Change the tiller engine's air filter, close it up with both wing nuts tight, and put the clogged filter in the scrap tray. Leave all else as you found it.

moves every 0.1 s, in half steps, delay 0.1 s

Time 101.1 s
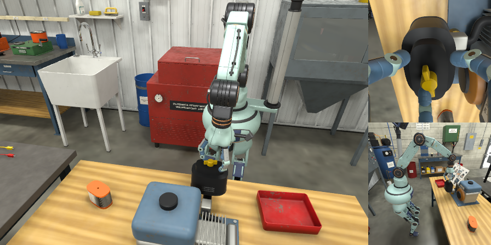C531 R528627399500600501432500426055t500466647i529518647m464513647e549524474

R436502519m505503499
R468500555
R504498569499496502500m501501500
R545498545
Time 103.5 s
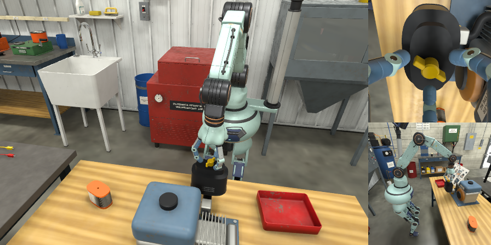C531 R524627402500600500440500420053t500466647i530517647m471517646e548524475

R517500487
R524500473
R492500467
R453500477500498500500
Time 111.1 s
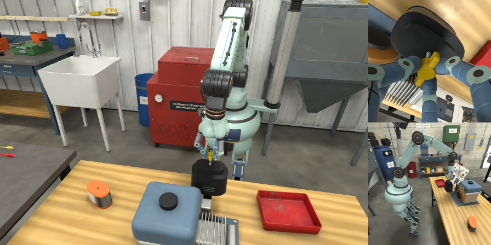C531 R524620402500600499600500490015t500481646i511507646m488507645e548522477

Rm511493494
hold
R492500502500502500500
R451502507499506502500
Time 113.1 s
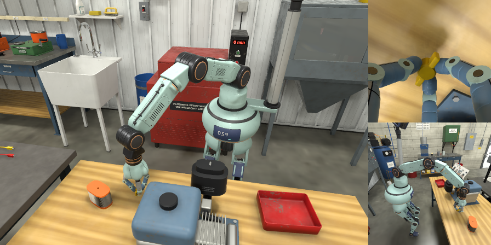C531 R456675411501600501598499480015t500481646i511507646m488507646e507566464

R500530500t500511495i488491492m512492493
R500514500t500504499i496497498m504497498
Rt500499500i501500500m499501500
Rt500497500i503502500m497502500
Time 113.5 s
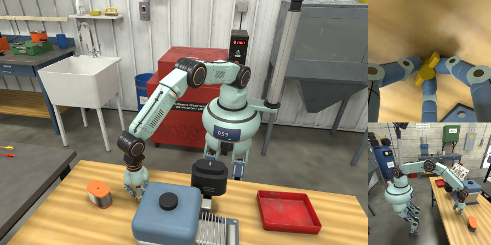C531 R456680411501600500598500480016t500481646i512507646m488507646e506571463

Rt500495500i504502500m496502500
Rt500489500i513507500m489506500
Rt500492500i511506500
Rt500497500
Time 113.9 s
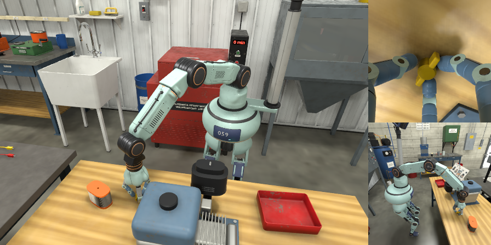C531 R456680411500600500598500480032t500473646i519511646m481511646e506571463

Ri503501500
hold
hold
hold
R501462498
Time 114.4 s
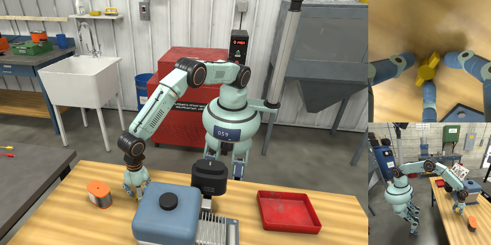C531 R456680411500600500598500480040t500472646i524514646m475514646e506571463

R504426498499502502500t500493500i506504500m494504500
R517412499498516506500t500481500i516510500m484509500
R530416498496532510500t500471500i526515500m475515500
R538420496491546514500t500465500i532518500m469518500
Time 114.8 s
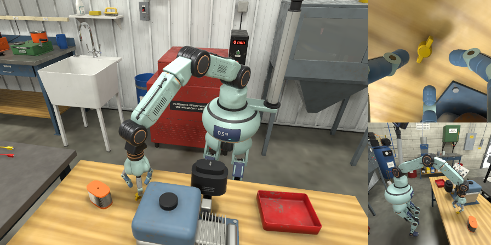C531 R458666410497600499596502472062t500460647i533519647m467519646e509561465

R544422494486554515500t500470500i528516500m472516500
R545422496482560514500
R547422497477564514500
R544424497469566511500
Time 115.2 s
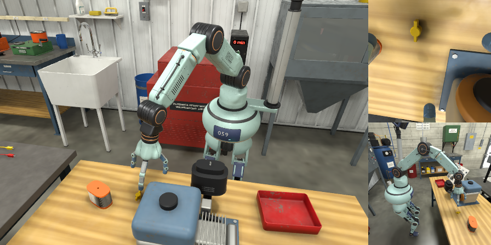C531 R467648409484598490576506435132t500426647i564537647m436537647e521541470

R545422496462570507500
R544424497458570502500
R544426497452570498500
R544426497446568492500
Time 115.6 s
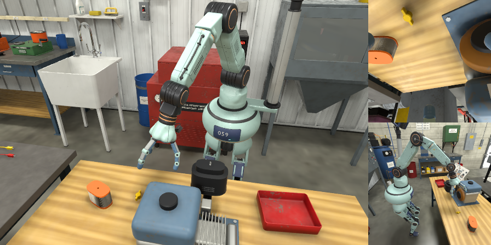C531 R477631408471592473533483407134t500425647i565537647m435537647e534524480

R544428497445566486500
R546438498443560481500
R550450496445554475500
R555462495445550468500
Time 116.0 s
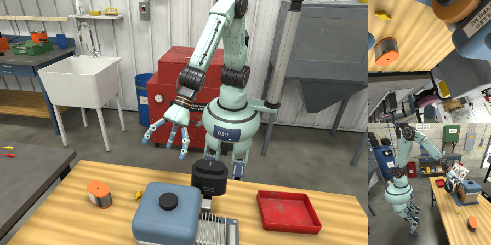C531 R487616407463580452485444418134t500425647i565537647m435537647e545513493

R561472493446548461500
R561484493455538462500
R556496493467526465500
R554502494474520467500
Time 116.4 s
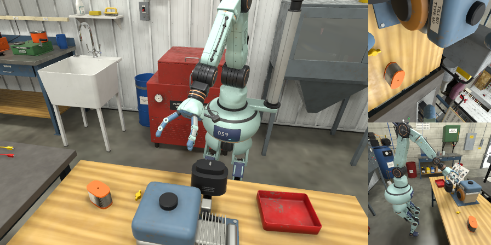C531 R499611406466570437447430452134t500425647i565537647m435537647e552509501

R561510493472520461500
R575516493471522453500
R584518491473518450500
R584520491479514451500
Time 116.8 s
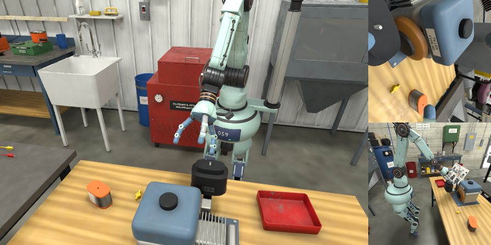C531 R514613405476565428420444476134t500425647i565537647m435537647e554508502

R563516495486508463500
R528508497495504482500
R506504499
hold
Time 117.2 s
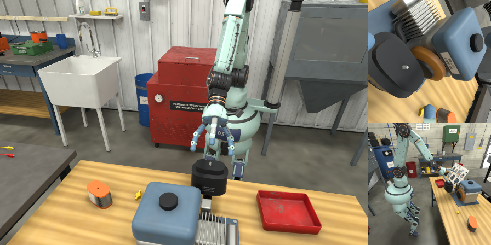C531 R524615403485563423409461485134t500425647i565537647m435537647e555508501

hold
R499512494
R496532483500498500500
R497542479
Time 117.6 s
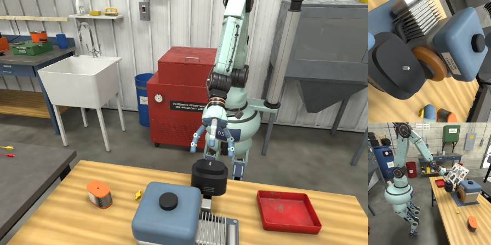C531 R524617403486563423409461485134t500425647i565537647m435537647e554509500

R496538483
R497532489
R498532492
R499526494
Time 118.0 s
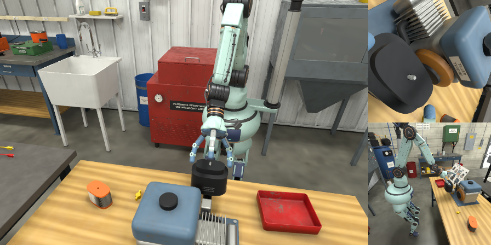C531 R524625399486563423409461484134t500425647i565537647m435537647e551513491

R499512497
hold
Rt500501500m501500500
Rt500512500i490494500m511494500
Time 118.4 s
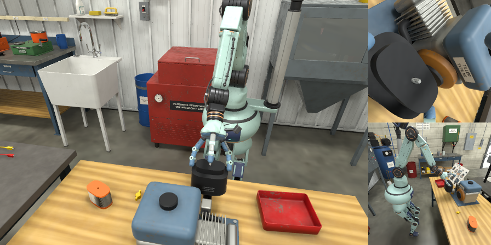C531 R524628398486563423409461484134t500425647i565537647m435537647e549515488

hold
Rt500510500i491495500m510494500
Rt500505500i491495500m510494500
Rt500492500i490495500m499500500
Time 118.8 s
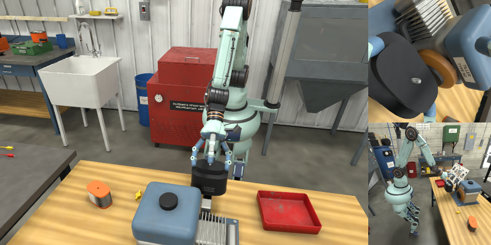C531 R524628398486563423409461484113t500435647i555532647m444532647e549515488

Ri490495500
Ri490494499
Rt500504500i500499500m502499500
Rt500513501i494496500m511493501
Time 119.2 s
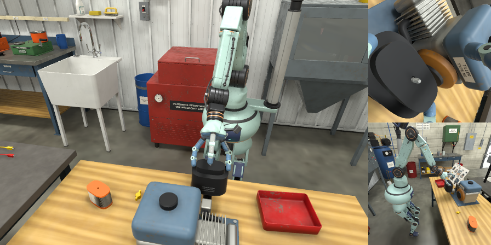C531 R524628398486563423409461484110t500428647i544525647m444533647e549515488

Rt500520500i487493498m520489500
Rt500519500i482490497m523486499
hold
Rt500519499i490494498m522481498
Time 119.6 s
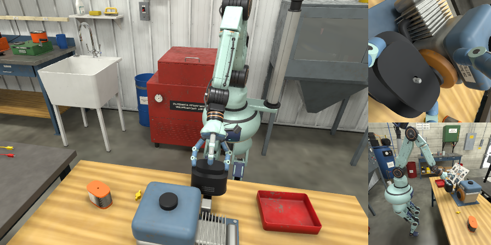C531 R524628399486563423409461484091t500437647i531518645m449534647e549515488

Ri495497499m521480498
Rm520479498
hold
hold
R499488497
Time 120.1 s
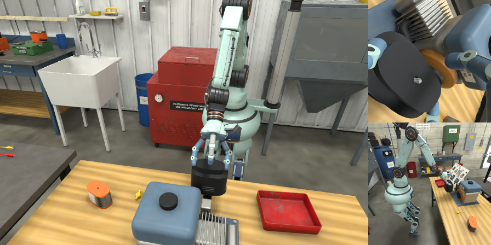C531 R524628399486563423409461484085t500438646i524514643m450535647e550515488

R499472497m519477498
R499452497
R498438499
R500426500
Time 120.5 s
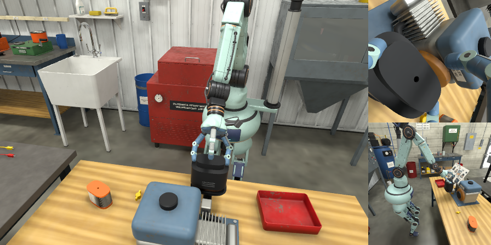C531 R524620398486563423409461484085t500438646i524514643m450535647e551512493

R500416500m518476498
R500414500
R501418498
R501438498
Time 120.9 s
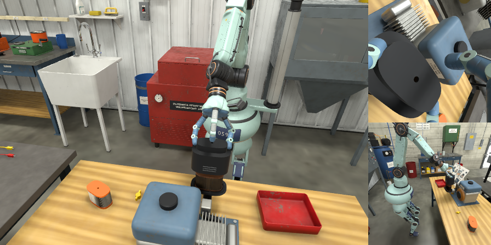C531 R524602398486563423409461484085t500438646i524514643m450535647e557507505

R500470500
hold
Rm517475498
R500500500
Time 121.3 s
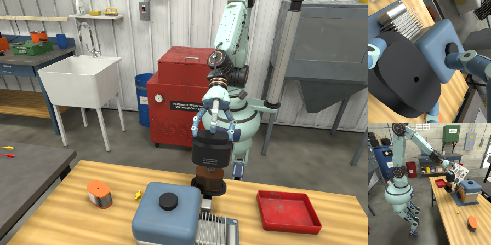C531 R524596398486563423409461484085t500438646i524514643m450535647e559505511

hold
hold
R473488540494506501500
R444478581490514501500
R436478594490518501500
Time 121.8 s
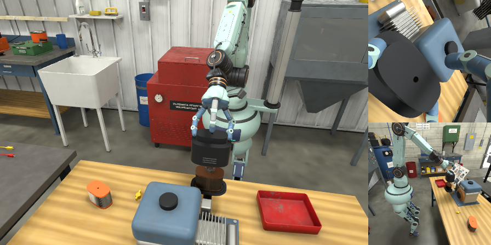C531 R521595401485561423409460487085t500438646i524514643m449534647e559505513

R438490586490520501500
R441514567493518500500m517475497
R443540549497516498500
R448568531500514496500
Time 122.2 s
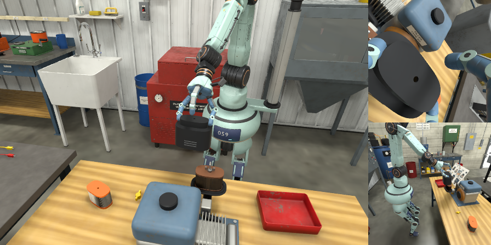C531 R508594419475556421408460502085t500438646i524514643m449534647e564503521

R453590515503512495500
R455604507505510496500
R456610503507510497500
R457610501508510498500
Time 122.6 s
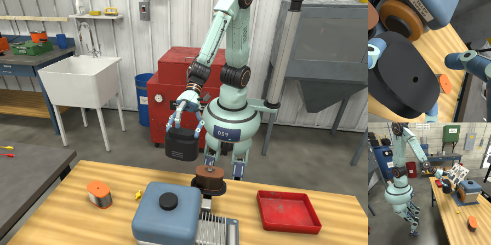C531 R496612424470558424407463509086t500438646i524514643m448533646e552507508

R458610502507510500500
R458608502508510503500
R463608503508508503500
R476590501506504502500
